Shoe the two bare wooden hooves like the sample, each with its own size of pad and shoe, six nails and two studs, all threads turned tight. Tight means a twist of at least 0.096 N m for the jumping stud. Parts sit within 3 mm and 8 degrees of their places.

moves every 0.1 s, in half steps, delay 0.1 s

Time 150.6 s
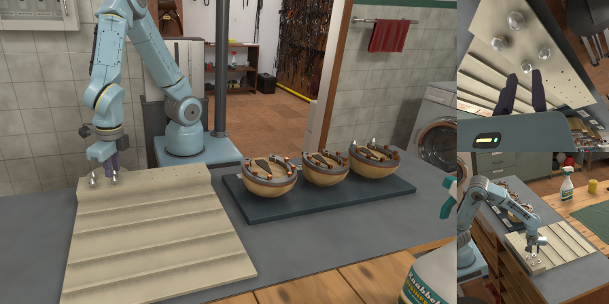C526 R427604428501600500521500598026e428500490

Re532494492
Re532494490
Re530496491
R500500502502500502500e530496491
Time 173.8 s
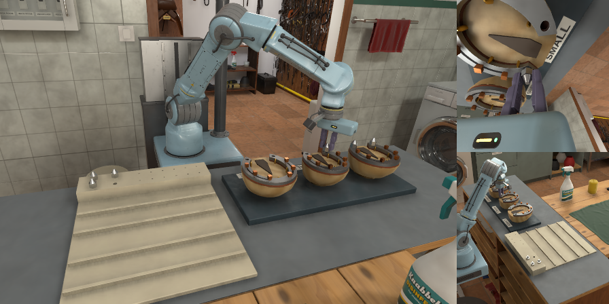C526 R576595458500600502437498578017e503513475

R508508502500606502500
R508508500500608504500
R508508498500610504500
R508508496500610504500
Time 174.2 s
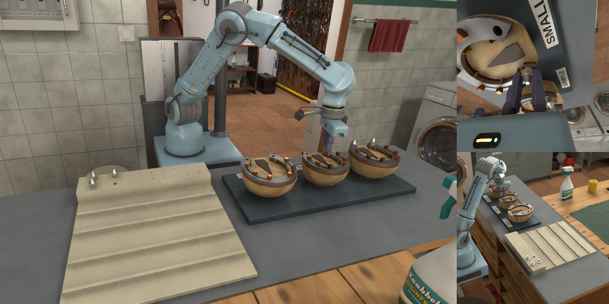C526 R577595459500600502513498599017e507511481

R508508494500612502500
R506508494500610502500
R504508492500612502500
R504508490500610504500
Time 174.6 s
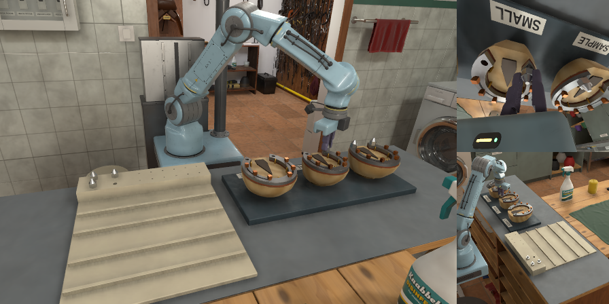C526 R579595458500600502582499557017e511511487

R502508490500612504500
R500508490498610502500
R498508490498610502500
R496508490500610502500
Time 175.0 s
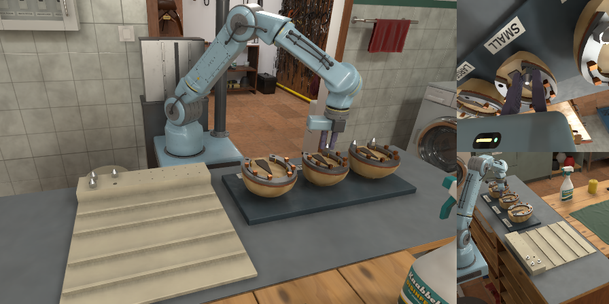C526 R579595456500600502597500477017e514511492

R494508492500610502500
R492508492498612504500
R490508494500610504500e513502517
R490508496500608502500e511502517
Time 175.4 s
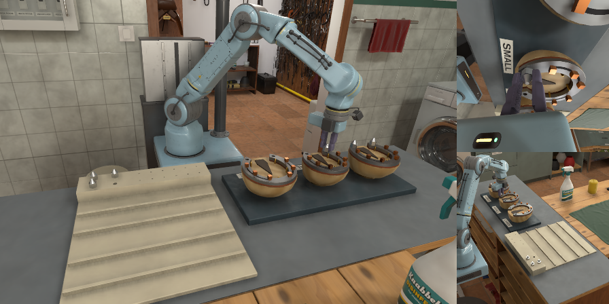C526 R578595455500600502548502412017e517511496

R488508499500610504500
R488506501500610504500
R490504502498598504500
R492502502498572502500
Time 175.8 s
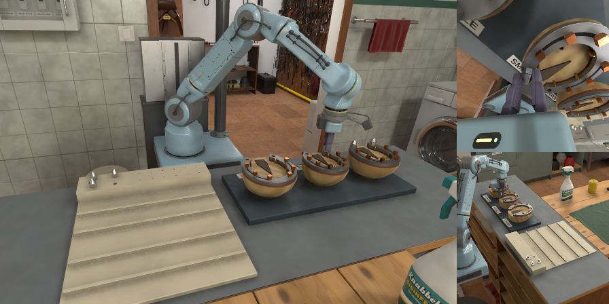C526 R577595455500600502469502405017e520512502

R494502502500544502500
R496502500500520502500
hold
hold
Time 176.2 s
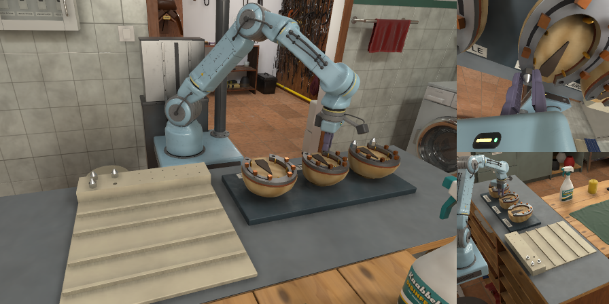C526 R576595455500600502444502417017e521512504

R498502500500500500511
hold
hold
hold
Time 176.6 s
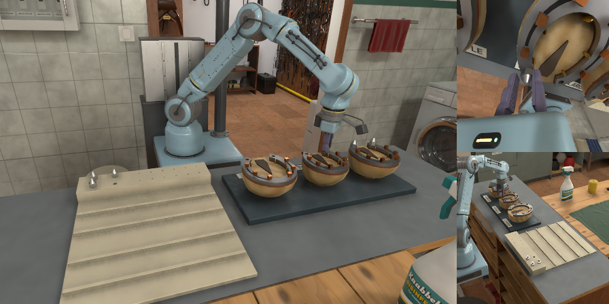C526 R576595455500600502443502418028e521512504

R500500498500494502500
R500500494500474500500
R502498490500450500500
R506498492500420500500
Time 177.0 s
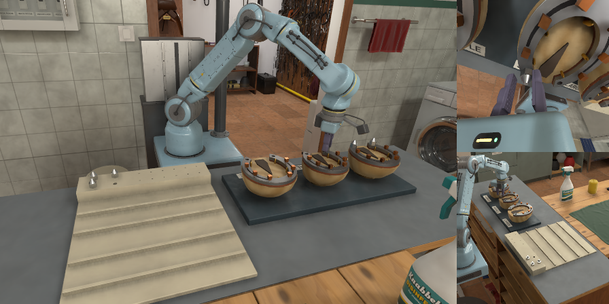C526 R576595454500600502456502410028e520512502

R512500495502400498500
R512500499502394498500
R512500503502392498500
R512500507500388498500
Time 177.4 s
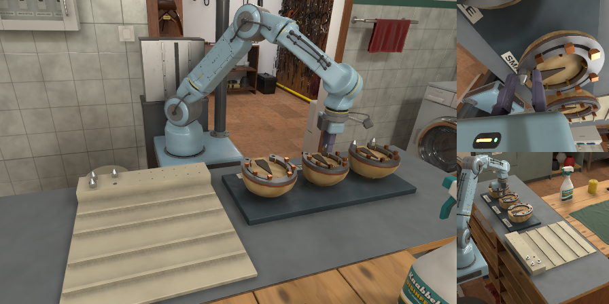C526 R578595453500600502529502404028e518512496

R510500506500390498500
R508500510502390500500
R506502510502392500500
R505502512500390498500
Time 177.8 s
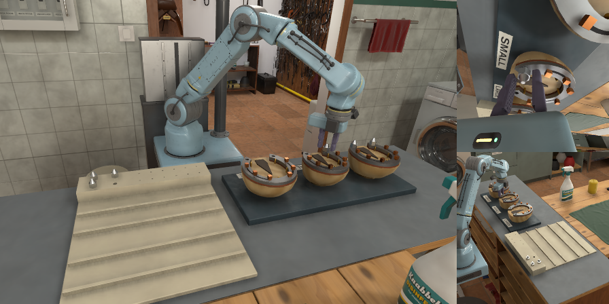C526 R580595455499600502591501458028e515512491

R501500512500392498500
R499498512500392498500
R497500512502392498500
R495500512502388500500
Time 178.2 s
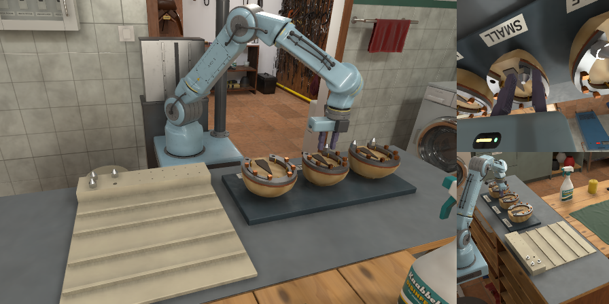C526 R580595458500600502592499539028e512512487

R492500508500392500500e479500475
R490500506500390498500
R488500505500392498500
R488500505502390498500
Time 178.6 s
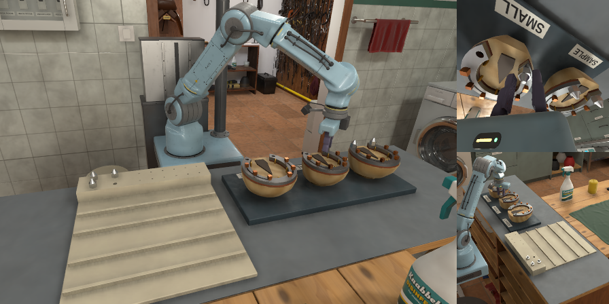C526 R578595460500600502533498594028e507512482

R488500501502392498500
R488502497500394498500
R488500497500394498500
R490500492500396498500
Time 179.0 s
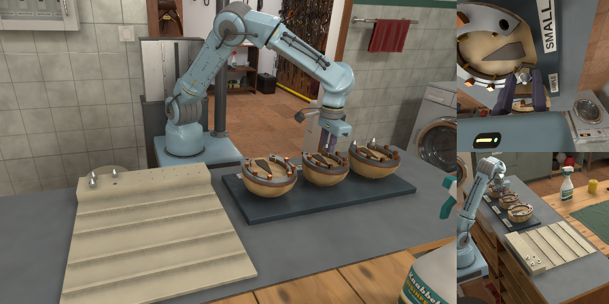C526 R575595460500600502453498588028e503512476

R492500490500396498500
R494500490500396498500
R495500488502398500500
R497500488502400500500e486522461
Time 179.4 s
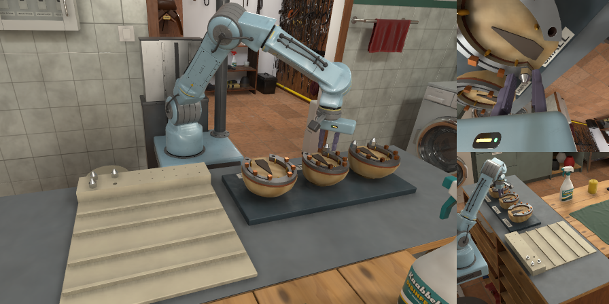C526 R574595458500600502404499527028e499515470

R501500488500400498500e479536443
R503500488500400498500e476554427
R505502488502400498500e480566423
R508502492502410498500e491558440
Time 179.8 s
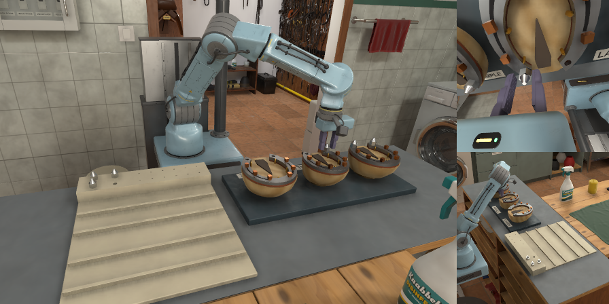C526 R574595455499600502412500453028e495525456

R510500500500426498500e503536470
R510500506500454500472
R504500504500480500500
hold
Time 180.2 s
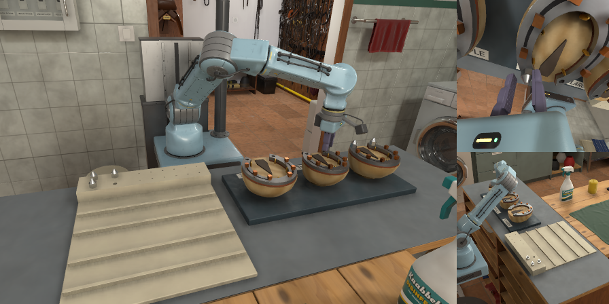C526 R576595455500600502443502418024e496530452

hold
hold
hold
hold
